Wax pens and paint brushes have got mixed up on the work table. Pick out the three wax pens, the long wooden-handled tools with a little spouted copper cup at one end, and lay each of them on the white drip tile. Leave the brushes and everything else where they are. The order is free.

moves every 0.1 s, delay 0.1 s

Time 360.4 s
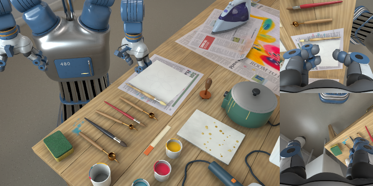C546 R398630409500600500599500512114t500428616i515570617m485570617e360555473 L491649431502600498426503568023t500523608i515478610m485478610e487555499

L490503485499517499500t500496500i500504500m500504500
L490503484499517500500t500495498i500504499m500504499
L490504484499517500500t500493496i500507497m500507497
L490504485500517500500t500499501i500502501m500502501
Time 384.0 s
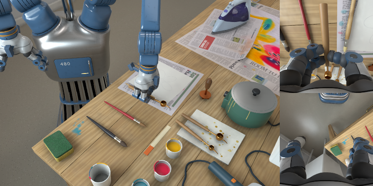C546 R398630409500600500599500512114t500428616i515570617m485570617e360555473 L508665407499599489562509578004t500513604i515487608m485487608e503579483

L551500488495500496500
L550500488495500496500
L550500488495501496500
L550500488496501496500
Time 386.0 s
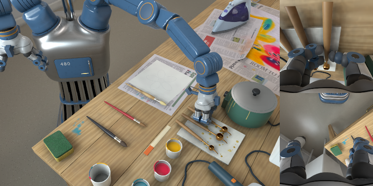C546 R398631409500600500599500512114t500428616i515570617m485570617e360555473 L559682395512596474564512576010t500517605i515484608m485484608e509618471

L499498500
L499493501
L500486501
L500478501
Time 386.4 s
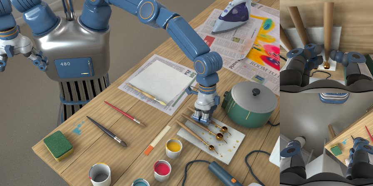C546 R398631409500600500599500512114t500428616i515570617m485570617e360555473 L559680395512596474563512576015t500520608i515482609m485482609e509616472

L499471501t500503500i500497500m500497500
L497463505501500501500t500509500i500491500m500492500
L493458509502500501500t500514500i500486500m500486500
L488459516503500502500t500517502i500482502m500482502e506461519
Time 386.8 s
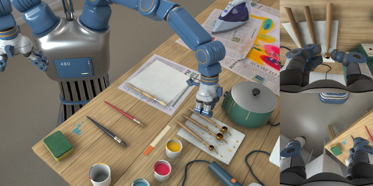C546 R398631409500600500599500512114t500428616i515570617m485570617e360555473 L558666396512596475563512576023t500524608i515478609m485478609e510605475

L484462521504500503500t500519506i500480506m500480506
L482465524505500503500t500517507i500480508m500480508
L481468524505499502500t500520506i500481506m500481506
L484473521505499502500t500519503i500480503m500480503
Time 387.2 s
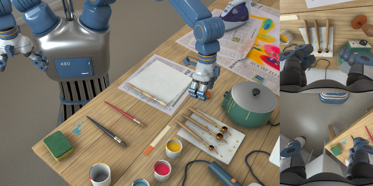C546 R398630409500600500599500512114t500428616i515570617m485570617e360555473 L552651404509598480563510577058t500541613i516460614m485460614e511591482

L487479518504500502500t500521501i500482501m500482501
L490485513503500502500t500520500i500480500m500480500
L494489509t500513500
L497494504501500501500
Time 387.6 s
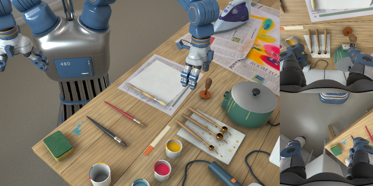C546 R398631409500600500599500512114t500428616i515570617m485570617e360555473 L546641412507599486562507578109t500567617i516435618m485435618e509580489

Lt500503499
hold
hold
hold
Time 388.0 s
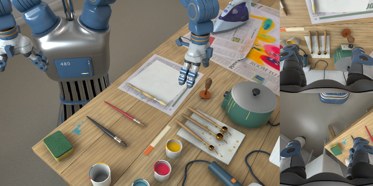C546 R398631409500600500599500512114t500428616i515570617m485570617e360555473 L546640412506599487562507578115t500572616i516429617m485429617e509580489

hold
hold
hold
hold
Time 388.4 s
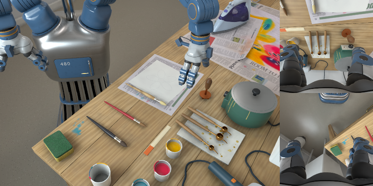C546 R398631409500600500599500512114t500428616i515570617m485570617e360555473 L546640412506599487562507578115t500572615i516429617m485429617e509580489

hold
hold
hold
hold
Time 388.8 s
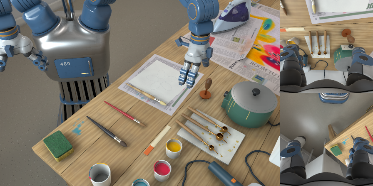C546 R398631409500600500599500512114t500428616i515570617m485570617e360555473 L546640412506599487562507578115t500572615i516429617m485429617e509580489

done
